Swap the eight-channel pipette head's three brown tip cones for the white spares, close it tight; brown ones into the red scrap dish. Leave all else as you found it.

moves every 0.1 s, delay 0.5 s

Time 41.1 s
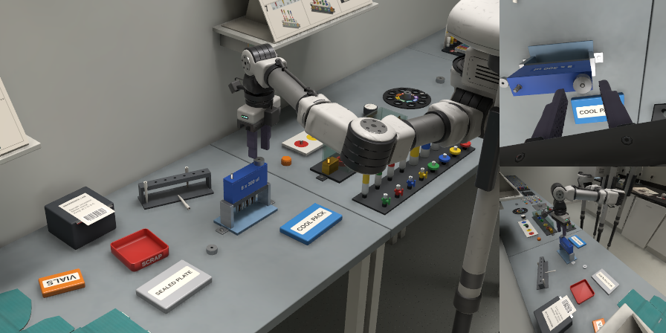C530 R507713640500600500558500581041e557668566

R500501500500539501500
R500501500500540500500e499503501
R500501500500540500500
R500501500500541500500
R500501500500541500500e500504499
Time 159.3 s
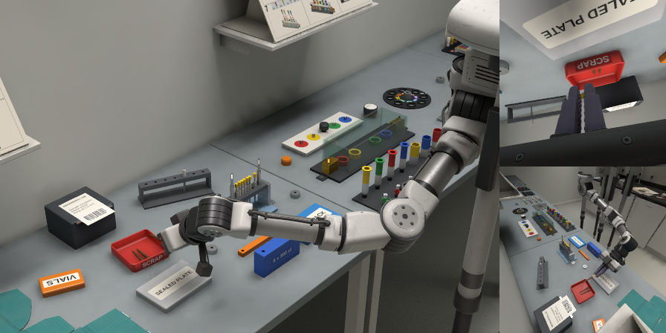C530 R457738579454569556422499438006e573708556

R498500503
R495502506499500499500
R492504509
R490505511498500499500
R491506509
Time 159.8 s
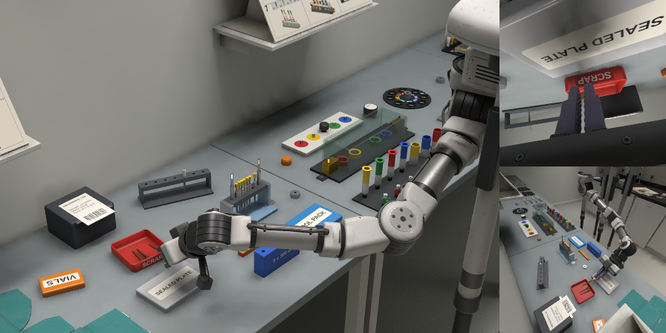C530 R457743579454568557422500437006e573710557

R494506507
R498505502
R500503501
R501502499
hold
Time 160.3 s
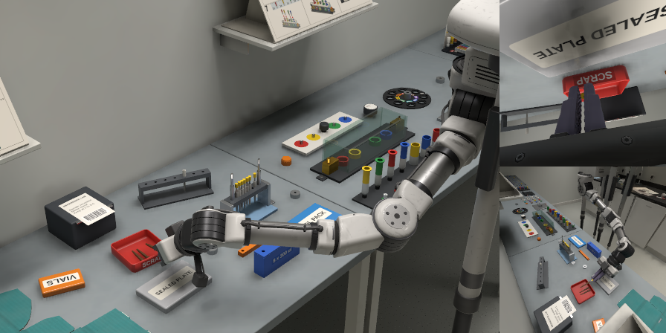C530 R454744582455569556422500437006e570709559

R501500498
R501500498
R502500498
R501500498
R501500498
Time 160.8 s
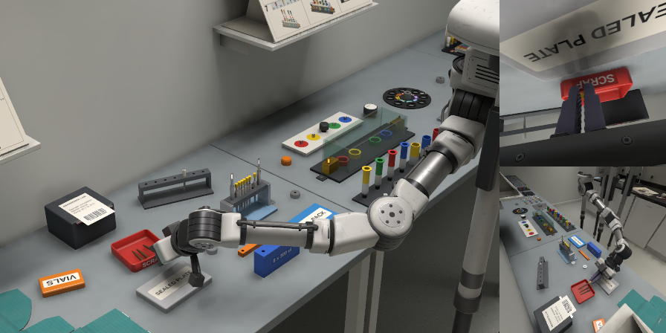C530 R452747584455570556422500437006e569710561

hold
R501500499
R501499499
R502499498
hold
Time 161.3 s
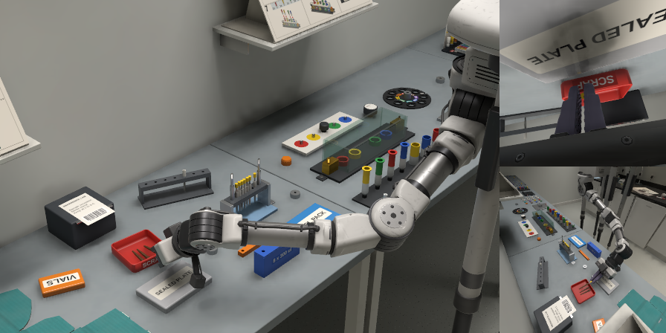C530 R453747583455570556422500437006e569710560

R501500499
R501500499
hold
R501500498
hold
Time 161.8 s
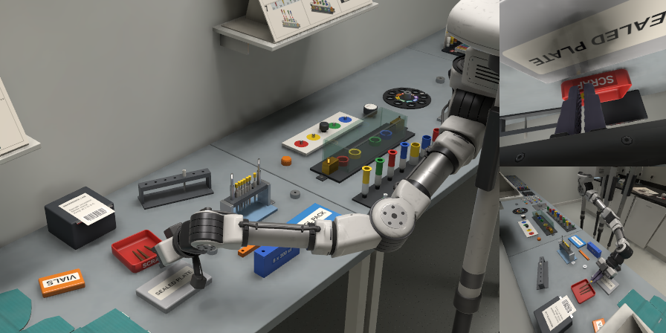C530 R454746582455570556422500437006e570710560

R501499498
R501499499
R501499499
R501500499
R501500499
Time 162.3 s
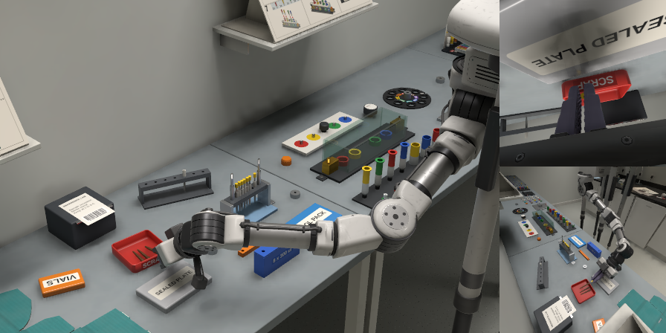C530 R454746582455570556422500437006e570710560

R502500498
R502499498
R502499498
R501499498
R502499498
